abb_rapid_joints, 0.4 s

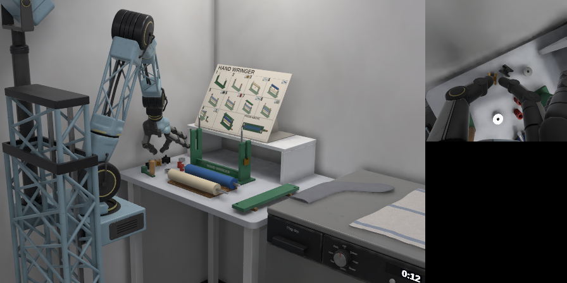R joints 12 16 44 124 -15 19 70, 594 307 75, 32 30 -90, 85 -50 14, 9, tips 0 -17 176, 30 125 156, 0 15 178, -30 125 157. Torso joints 289. Camera -938 -1503 754, 69 67 -26, 70 -72 0
MoveAbsJ [11.8,16.4,43.7,123.8,-14.7,19.5,69.6], vmax, fine, tool0;
g_MoveTo 9.0;
Set_thumb [0.0,-17.3,176.1];
Set_index [30.3,125.1,156.4];
Set_middle [0.0,15.0,178.1];
Set_ring [-30.3,124.5,157.2];
Set_torso [288.6];

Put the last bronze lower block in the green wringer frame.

MoveAbsJ [6.9,19.0,40.4,118.9,-15.3,29.6,74.6], vmax, fine, tool0;
g_MoveTo 34.7;
Set_thumb [0.0,-30.0,176.1];
Set_index [30.3,124.4,156.3];
Set_middle [0.0,28.0,178.1];
Set_ring [-30.3,124.9,157.0];
